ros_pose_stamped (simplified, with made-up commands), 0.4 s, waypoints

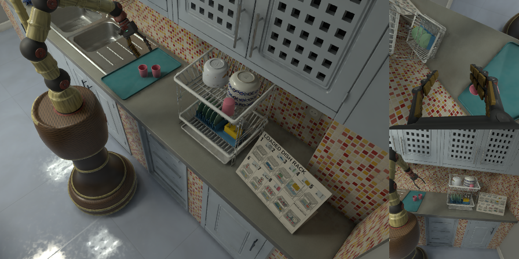R 525 150 323, 38 -43 -82, -76 35 -54, 88. Base. Camera 368 -1328 1424, 19 58 -79, 95 -31 0
pose: {position: {x: 0.5248, y: 0.1504, z: 0.3227}, orientation: {x: -0.486, y: 0.821, z: -0.295, w: 0.058}}
gripper: {position: 0.0881}
base: {forward: 0.0000, left: 0.0000, turn_left: 0.000}

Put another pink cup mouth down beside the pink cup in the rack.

pose: {position: {x: 0.5085, y: 0.2326, z: 0.2490}, orientation: {x: -0.576, y: 0.711, z: -0.395, w: -0.081}}
base: {forward: -0.0001, left: 0.0002, turn_left: 0.000}
